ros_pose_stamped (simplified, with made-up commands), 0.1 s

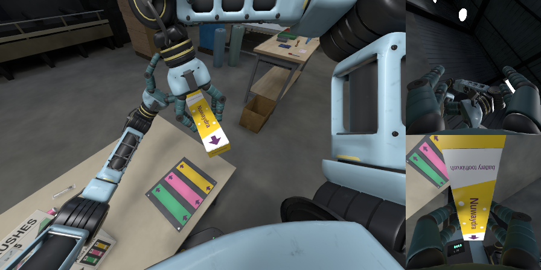R 358 -115 1331, -28 -24 -93, -3 -97 26, 46, tips 19 -31 131, 19 31 131, -19 31 131, -19 -31 131. L 532 -82 1371, 2 -69 72, 28 70 66, 101, tips 19 59 131, 19 -58 131, -19 -58 131, -19 59 131. Base. Head -20 50. Camera 127 -27 1565, 60 -22 -77, -34 -94 0
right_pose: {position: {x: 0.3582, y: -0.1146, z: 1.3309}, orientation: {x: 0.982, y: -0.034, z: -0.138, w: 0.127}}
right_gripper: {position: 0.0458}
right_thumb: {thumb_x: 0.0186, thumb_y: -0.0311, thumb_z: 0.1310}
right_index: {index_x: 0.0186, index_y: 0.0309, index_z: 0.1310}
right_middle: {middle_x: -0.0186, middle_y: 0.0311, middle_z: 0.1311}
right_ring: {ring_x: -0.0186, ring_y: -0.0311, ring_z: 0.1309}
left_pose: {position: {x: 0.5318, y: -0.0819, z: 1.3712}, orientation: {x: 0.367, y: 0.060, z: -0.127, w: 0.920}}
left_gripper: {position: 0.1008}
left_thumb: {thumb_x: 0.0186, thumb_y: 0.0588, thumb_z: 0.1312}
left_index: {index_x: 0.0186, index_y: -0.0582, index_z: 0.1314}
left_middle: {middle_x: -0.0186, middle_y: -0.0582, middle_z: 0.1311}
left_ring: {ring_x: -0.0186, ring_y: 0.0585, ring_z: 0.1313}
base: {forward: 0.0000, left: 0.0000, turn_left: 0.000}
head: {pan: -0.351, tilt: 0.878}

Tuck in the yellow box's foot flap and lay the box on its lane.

right_pose: {position: {x: 0.3587, y: -0.1148, z: 1.3311}, orientation: {x: 0.982, y: -0.034, z: -0.138, w: 0.127}}
right_gripper: {position: 0.0310}
right_thumb: {thumb_x: 0.0186, thumb_y: -0.0221, thumb_z: 0.1294}
right_index: {index_x: 0.0196, index_y: 0.0169, index_z: 0.1280}
right_middle: {middle_x: -0.0176, middle_y: 0.0180, middle_z: 0.1288}
right_ring: {ring_x: -0.0186, ring_y: -0.0170, ring_z: 0.1279}
left_pose: {position: {x: 0.5226, y: -0.0827, z: 1.3695}, orientation: {x: 0.367, y: 0.060, z: -0.127, w: 0.920}}
left_gripper: {position: 0.1011}
left_thumb: {thumb_x: 0.0183, thumb_y: 0.0587, thumb_z: 0.1315}
left_index: {index_x: 0.0186, index_y: -0.0585, index_z: 0.1313}
left_middle: {middle_x: -0.0186, middle_y: -0.0588, middle_z: 0.1310}
left_ring: {ring_x: -0.0186, ring_y: 0.0588, ring_z: 0.1312}
head: {pan: -0.349, tilt: 0.877}
